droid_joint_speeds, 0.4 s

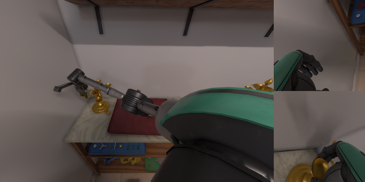R joints 64 13 -42 55 19 -72 21, 694 -178 201, 1 -20 -98, 100 0 1, 22, tips 14 25 124, 23 66 125, 6 60 125, -10 43 56, -22 42 51. L joints -41 12 0 132 3 -55 6, 268 230 -13, -3 4 -100, -100 5 3, 39, tips 15 -20 124, 21 -74 125, 4 -74 126, -12 -75 122, -28 -76 109. Torso joints 377. Base. Head -46 34. Camera 71 -63 603, 57 -59 -57, -72 -70 1

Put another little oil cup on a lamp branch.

[-0.04, 0.05, 0.10, 0.02, 0.15, 0.06, -0.02, 0.92, 0.000, 0.000, 0.000, 0.000, 0.000, 0.000, 0.000, 0.000, 0.000, 0.000, 0.000, 0.000, 0.000, 0.000, 0.000, 0.00, 0.00, 0.00, 0.00, 0.00, 0.00, 0.00, 0.59, 0.000, 0.000, 0.000, 0.000, 0.000, 0.000, 0.000, 0.000, 0.000, 0.000, 0.000, 0.000, 0.000, 0.000, 0.000, 0.000, 0.000, 0.000, 0.000, 0.00, 0.00]
